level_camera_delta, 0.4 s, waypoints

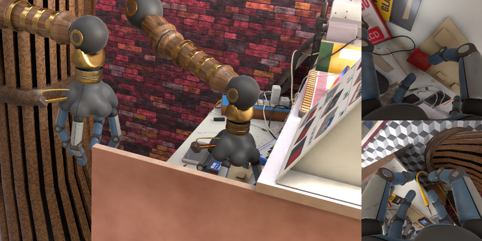R -174 565 1026, 0 100 0, 21 0 98, 50, tips 0 -35 179, 35 0 178, 0 34 179, -34 0 179. L 182 697 1096, -1 100 -1, -91 0 41, 48, tips 0 34 163, 140 0 163, 0 -34 163, -145 0 158. Base. Camera 739, 3 41 91, 100 -8 0

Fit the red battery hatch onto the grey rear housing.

R500500500500500500499i499501500m500500499r500500500 L499503496500484500499t500500499i506500494m500500500r499500500 B500500500
